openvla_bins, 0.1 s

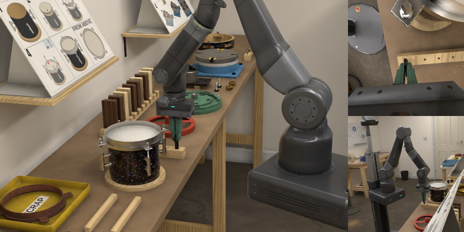R 7 63 1822, 4 93 35, -95 -7 29, 5. Base. Camera 1618, -3 -93 -36

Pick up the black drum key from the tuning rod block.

128 119 125 129 138 132 1 128 128 128
